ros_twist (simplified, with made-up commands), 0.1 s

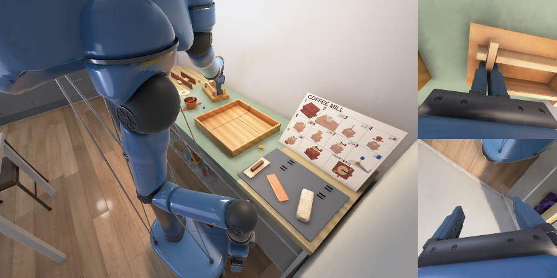R 269 -284 100, 0 0 -100, 0 100 0, 94. L 89 812 68, 0 0 -100, -51 86 0, 10. Base. Camera 241 -495 753, -14 73 -67, 99 15 -4

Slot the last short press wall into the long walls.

right_twist: {linear: {x: 0.000, y: 0.000, z: 0.000}, angular: {x: 0.00, y: 0.00, z: 0.00}}
right_gripper: {position: 0.094}
left_twist: {linear: {x: 0.000, y: 0.000, z: 0.000}, angular: {x: 0.00, y: 0.00, z: 0.00}}
left_gripper: {position: 0.000}
cmd_vel: {linear: {x: 0.000, y: 0.000}, angular: {z: 0.00}}
